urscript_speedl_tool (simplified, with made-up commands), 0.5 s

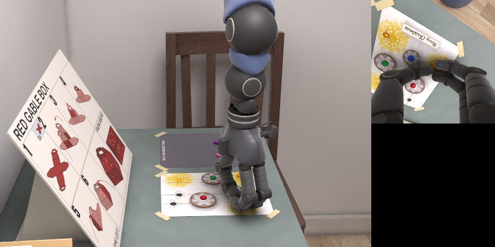R 114 616 956, 0 100 1, 47 0 -88, 1, tips 0 -13 159, 15 12 161, -15 8 159. Base. Camera 1426, 0 42 91, 100 -1 0

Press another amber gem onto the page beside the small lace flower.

speedl(in_tool([-0.002, 0.001, 0.010, 0.00, 0.00, 0.00]), a=5)
rq_move(255)
set_thumb([0.000, 0.000, 0.000])
set_index([0.000, 0.000, 0.000])
set_middle([0.000, 0.000, 0.000])
set_base([0.000, 0.000, 0.000])
